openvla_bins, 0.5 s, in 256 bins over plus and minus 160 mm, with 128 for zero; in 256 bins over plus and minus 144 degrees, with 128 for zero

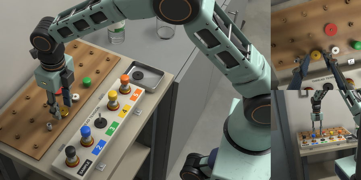R -216 50 1168, -2 65 76, 47 -66 58, 44. Camera 961, 1 -65 -76

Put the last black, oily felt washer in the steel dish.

160 98 73 128 128 128 89
